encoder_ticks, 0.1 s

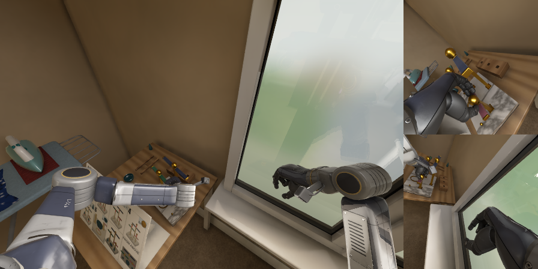R joints 61 35 -48 121 47 -102 -8, 423 -241 1063, 0 0 -100, 91 42 0, 11, tips 15 29 124, 15 65 125, 6 43 74, -10 40 66, -22 39 60. L joints 28 66 -115 92 24 -88 118, 492 151 878, 7 8 -99, -81 -58 -10, 28, tips 15 -25 124, 24 -68 125, 6 -68 125, -10 -41 62, -21 -39 56. Torso joints 671. Base. Head 4 39. Camera 119 6 1543, 77 6 -63, 7 -100 0
2740,2441,1504,3423,2578,887,1958,11,15,29,124,15,65,125,6,43,74,-10,40,66,-22,39,60,2369,2798,740,3093,2320,1050,3394,28,15,-25,124,24,-68,125,6,-68,125,-10,-41,62,-21,-39,56,671,0,0,2048,2097,2495

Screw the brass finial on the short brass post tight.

2741,2439,1503,3423,2577,888,1956,11,15,29,124,16,65,125,6,43,74,-10,40,66,-21,39,59,2263,2746,869,2952,2401,884,3517,29,15,-25,124,24,-69,125,6,-68,125,-10,-41,64,-21,-39,57,671,0,0,2048,2097,2495
